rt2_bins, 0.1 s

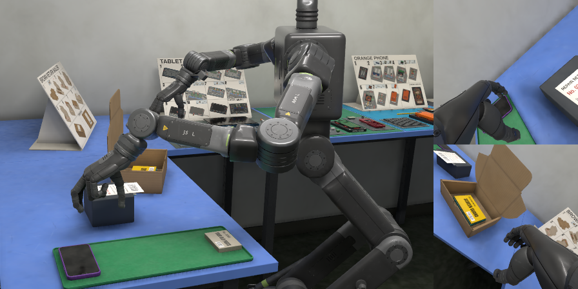R 424 -221 143, 0 0 -100, 91 42 0, 62, tips 15 8 124, 21 85 125, 4 85 125, -12 86 121, -27 88 109. L 534 454 100, -1 0 -100, -97 -26 1, 80, tips 15 1 125, 24 -94 126, 6 -94 125, -10 -40 66, -21 -39 59. Base. Camera 290 1723 623, -2 -96 -28, -100 1 4

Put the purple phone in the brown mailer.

0 128 128 128 128 128 128 91 128 128 128 128 128 128 128 128 128 128 128 128 128 128 128 133 146 127 128 128 133 43 128 128 128 128 128 128 128 128 128 128 128 128 128 128 128 128 128 128
